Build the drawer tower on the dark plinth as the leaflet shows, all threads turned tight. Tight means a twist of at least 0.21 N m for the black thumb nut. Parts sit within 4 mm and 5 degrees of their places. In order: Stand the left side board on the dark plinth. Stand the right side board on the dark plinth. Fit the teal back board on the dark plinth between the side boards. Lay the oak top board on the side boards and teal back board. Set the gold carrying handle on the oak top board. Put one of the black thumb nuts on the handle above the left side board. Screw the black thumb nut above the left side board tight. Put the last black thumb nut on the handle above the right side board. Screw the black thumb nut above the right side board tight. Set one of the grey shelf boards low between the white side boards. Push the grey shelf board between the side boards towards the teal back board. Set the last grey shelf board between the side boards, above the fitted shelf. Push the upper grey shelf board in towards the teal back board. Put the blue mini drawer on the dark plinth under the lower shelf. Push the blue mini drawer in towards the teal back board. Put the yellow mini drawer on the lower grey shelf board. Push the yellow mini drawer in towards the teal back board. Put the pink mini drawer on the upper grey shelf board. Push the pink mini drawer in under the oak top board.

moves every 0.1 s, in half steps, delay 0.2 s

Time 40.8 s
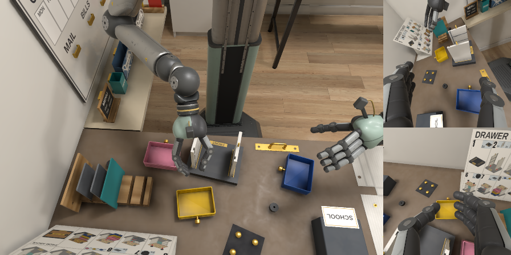C559 R489658313506567426401496489026t500477645i523521647m500521647r477522647e431624430 L581650330417555492521544588126t500576645i523426647m500426647r477426647e674590404

R404506525507510498500e470472533 L487494592514492518500
R404510525507512498500e470468531 L488496590516492519500
R406512525507512498500e469464529 L489496577513492516500
R405514527507510498500 L490496565510494513500
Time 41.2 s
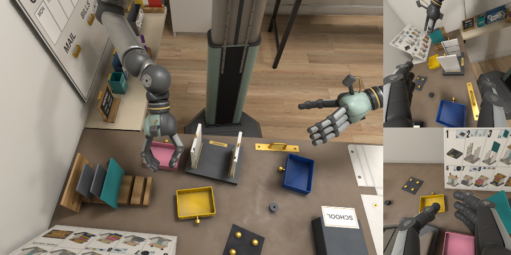C559 R468660318501570429400499497026t500477645i523521647m500521647r477522647e424617439 L578649350411545492510536593126t500576645i523426647m500426647r477426647e680585418

R405518527507510498500 L493498551507498509500
R405522527507510498500 L493498540504500506500
R411526523507510498500e482472523 L496498522
R417532519504510500500e487478516
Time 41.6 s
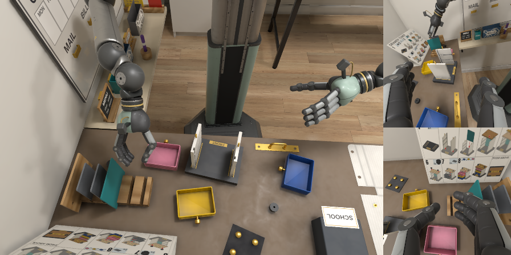C559 R447663324497574433400501505026t500477645i523521647m500521647r477522647e419609446 L576648363408538492504530595126t500576645i523426647m500426647r477426647e682581424

R433540506
R450544495
R471538486
R485530483
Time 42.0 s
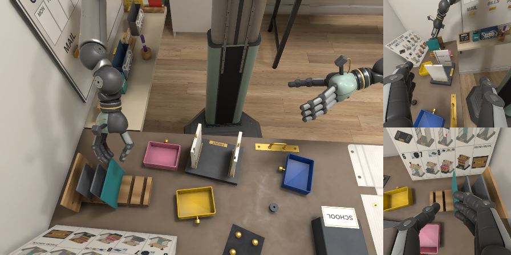C559 R431671326494576435401501510026t500477645i523521647m500521647r477522647e417607448 L576648365408538492504530595126t500576645i523426647m500426647r477426647e682581425

R495516491
hold
hold
hold
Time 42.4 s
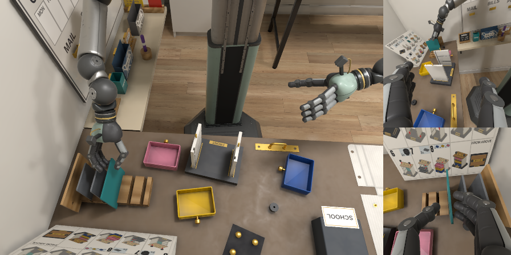C559 R428677323494576435401501510026t500477645i523521647m500521647r477522647e418609446 L576648364408538492504530595126t500576645i523426647m500426647r477426647e682581425

hold
hold
hold
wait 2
L501500503
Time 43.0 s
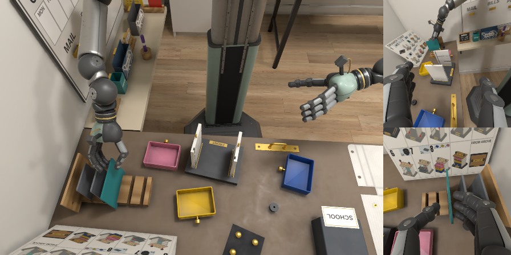C559 R428677323494576435401501510026t500477645i523521647m500521647r477522647e418609446 L576648365408538492504530595126t500576645i523426647m500426647r477426647e682581425

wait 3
R498510488502500501500t500503500i500497500m500496500r500496500
R495522474t500505500i500495500m500495500r500494500
R494528467502502501500t500505500m500495500
R494530472t500505500i500495500m500494500r500494500
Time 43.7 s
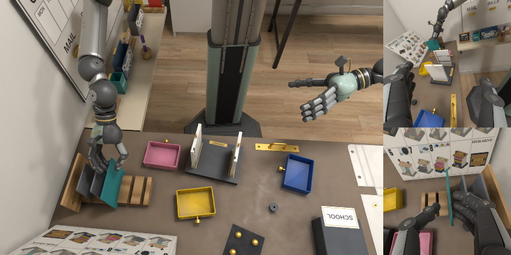C559 R427679321494576436401500510022t500479645i523519647m500519647r477519647e419611442 L576648365408538492504530595126t500576645i523426647m500426647r477426647e682581425

R495526479t500505500i500495500m500495500r500494500e506510474
R496518488t500505500i500495500m500494500r500494500
R496508494t500505500i500495500m500494500r500494500
Rt500505500i500495500m500494500r500494500
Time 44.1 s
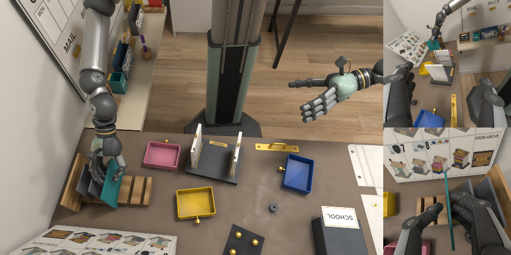C559 R426685315493577436401500511010t500484645i523513647m500513647r477512647e421614437 L576648364408538492504530595126t500576645i523426647m500426647r477426647e682581425

Rt500505500i500495500m500494500r500494500
Rt500505500i500495500m500495500
Rt500501500i500499500m500498499r500498499
Rt500510495i500496498m500494497r500494497
